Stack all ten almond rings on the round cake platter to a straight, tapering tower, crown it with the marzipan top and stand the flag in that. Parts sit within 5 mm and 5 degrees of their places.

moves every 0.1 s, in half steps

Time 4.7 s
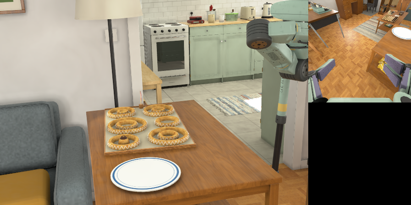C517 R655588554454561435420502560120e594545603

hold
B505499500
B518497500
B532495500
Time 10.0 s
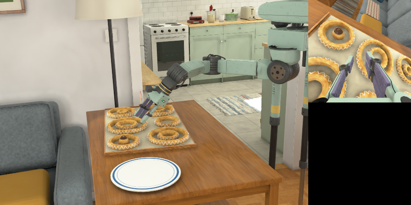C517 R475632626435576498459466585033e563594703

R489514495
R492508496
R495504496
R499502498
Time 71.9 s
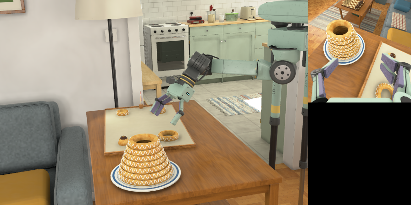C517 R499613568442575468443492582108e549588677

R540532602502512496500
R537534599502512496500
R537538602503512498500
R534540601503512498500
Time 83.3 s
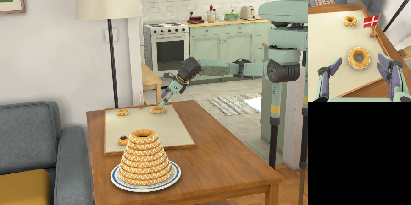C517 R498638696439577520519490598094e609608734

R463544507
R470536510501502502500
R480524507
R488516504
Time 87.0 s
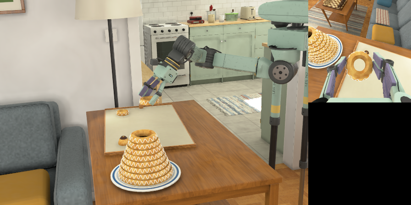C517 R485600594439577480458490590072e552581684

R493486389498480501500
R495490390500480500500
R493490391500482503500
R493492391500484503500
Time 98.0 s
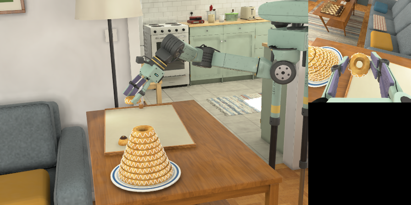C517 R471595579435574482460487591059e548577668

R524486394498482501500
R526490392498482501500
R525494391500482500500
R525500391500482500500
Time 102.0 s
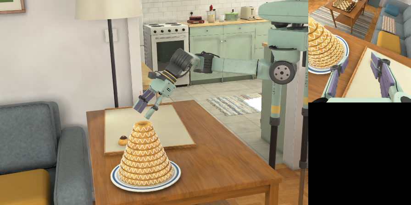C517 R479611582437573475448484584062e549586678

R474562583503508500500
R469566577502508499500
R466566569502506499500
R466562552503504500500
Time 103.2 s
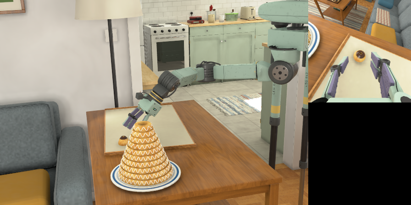C517 R466635600435574481454482587062e554599688

R499500498
hold
hold
R484518495
R466536490
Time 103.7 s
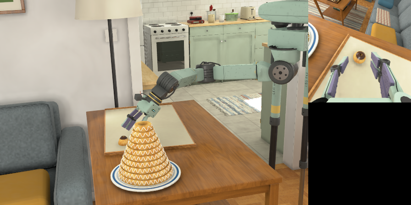C517 R465636600435574481454482587062e553600687

R462544488
R469536491
R477526492
R486518495
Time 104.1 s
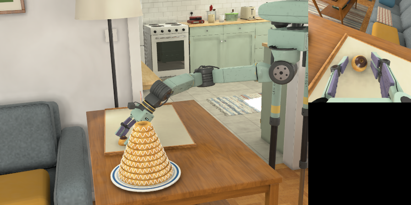C517 R457644598435574481454482587062e551603682

R493508497
hold
hold
R500500500500500500479
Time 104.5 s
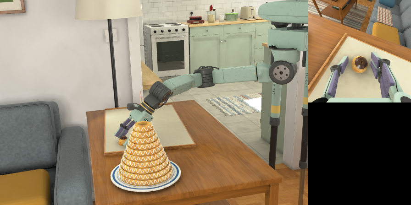C517 R457645597435574481454483587062e551604681

hold
hold
hold
hold
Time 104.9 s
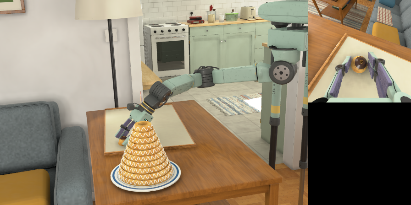C517 R457645597435574481454483587046e551604681

hold
R500496500
R500480500
R500458497
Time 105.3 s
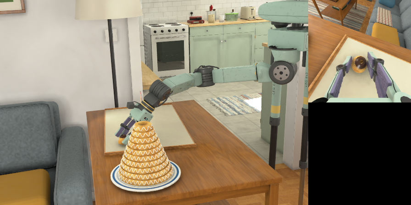C517 R457642598435574481454482587043e551603681

R507432485500496500500
R512416469500492500500
R518410453500490500500
R523416439500490500500
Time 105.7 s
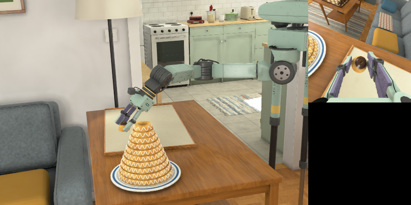C517 R459627592436574478450482585043e550595679

R527420428500488500500
R528426426500488500500
R530430422500486500500
R530436422500486500500
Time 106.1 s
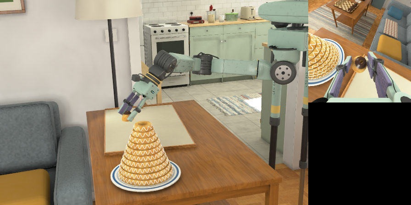C517 R465610576439574472442482580043e547586669

R532438418500486500500
R534440414500486500500
R534446411500486500500
R535450408498486501500
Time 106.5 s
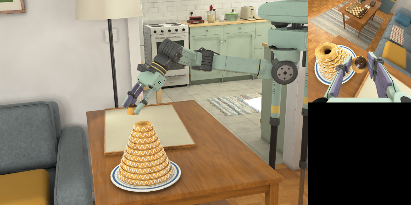C517 R473596555442574465433483573043e546578656

R535458408498486501500
R535466408498488501500
R532486418500490500500
R526506434501492502500
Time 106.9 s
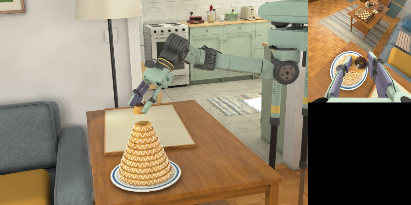C517 R480591536446574460427483567043e547574641

R517520458
R509524479498498501500
R503522493
R502516499
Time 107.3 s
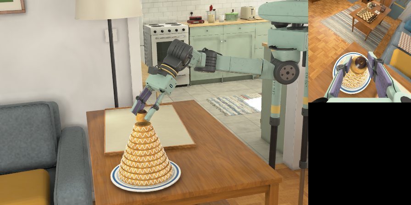C517 R482596532446573459427482566043e547576638

R500512500
R500508500
hold
hold
hold
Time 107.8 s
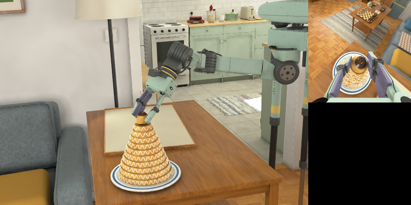C517 R482597532446573459427482566043e546577638

R498504501
R497510500
R497510500
R500504500500498500516
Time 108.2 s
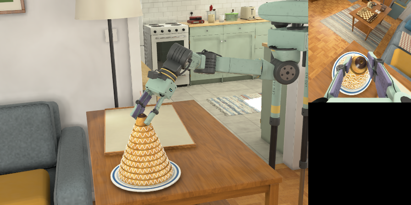C517 R481599532446573459427482566043e546578638

hold
R500500500
hold
hold
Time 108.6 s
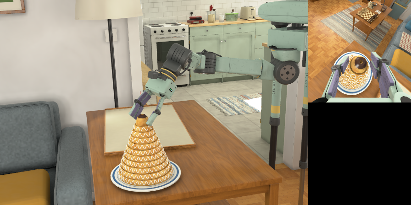C517 R481599532446573459426482565059e546578639

hold
R501496502
R508478504
R518456511500502500500
R527442537500504500500
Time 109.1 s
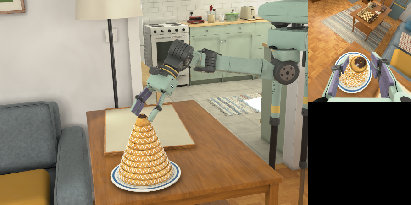C517 R483596532446573459426482565059e547575640

R529446563499506498500
R525458588499508498500
R520478602499508498473
R515490610499508498500
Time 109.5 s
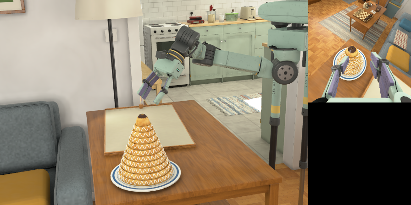C517 R489585550444573461430483569059e547571656

R514496611499510498500e512514598
R512502612498510497500
R509506612496510498500
R508510613497512500500
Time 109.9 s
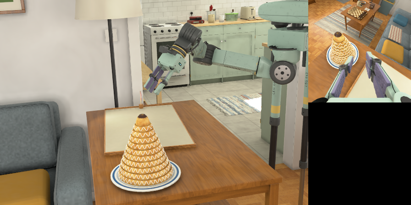C517 R491585571442572463434485574034e551575677

R508512610499512498500
R507514611498512497500
R505514610498512497500
R504516611498512497500
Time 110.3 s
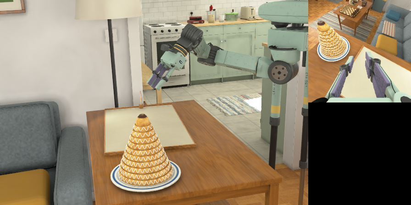C517 R493587597438571467442487580032e559579696

R504518611498514497500
R504520611497514500500
R503520609497514500500
R501520610498514497500
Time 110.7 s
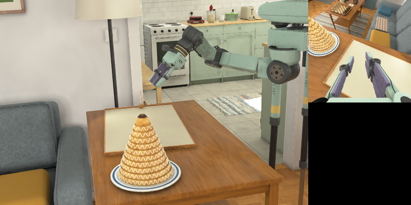C517 R494591621436571471450490586032e570586712

R501522610498512497500
R500524609497512500500
R499524607497514500500
R499524607496514498500
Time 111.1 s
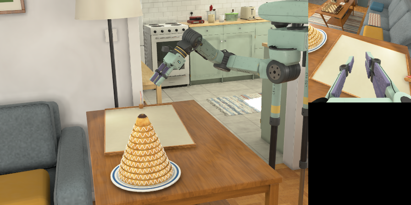C517 R494596645434571476459492591032e583594723

R499526607496512498500
R499526607499512498500
R496528604499512498500
R495530605497514500500
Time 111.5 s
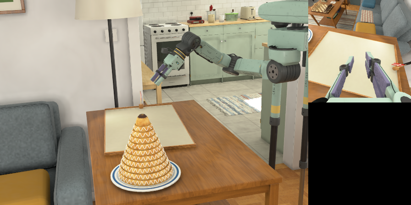C517 R494602668432571480467495594032e596601730

R494530604497512500500
R493534606497512500500
R492536605497512500500
R489538604499512498500
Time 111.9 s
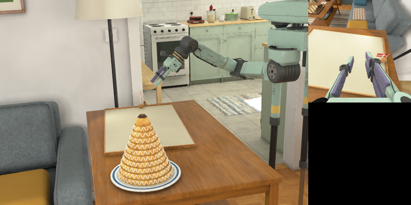C517 R492608687431571484474497597032e607608733

R485540602499510498500
R480542598497510500500
R476546594497510500500
R473550579500508500500
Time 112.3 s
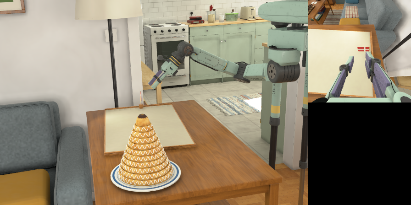C517 R488618711431571488482500598032e611613733

R469548557500506500500
R471538531500504500500
R477528512
R484518502501502502500
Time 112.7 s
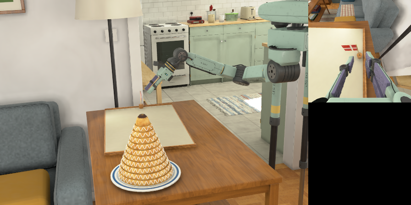C517 R483626720431571489485500599032e609616732

R487512499
R490508497
hold
R499502498
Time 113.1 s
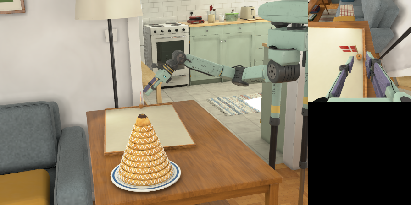C517 R480629720430571490485500599032e607617731

hold
hold
hold
R481516494499502498500
R463534490
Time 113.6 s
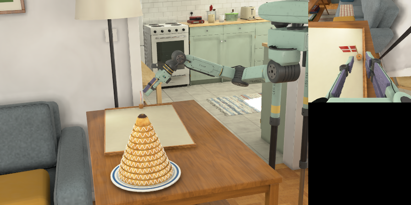C517 R479630719430571490486500599032e606617731

R459540491
R466534495
R476524498
R484516499
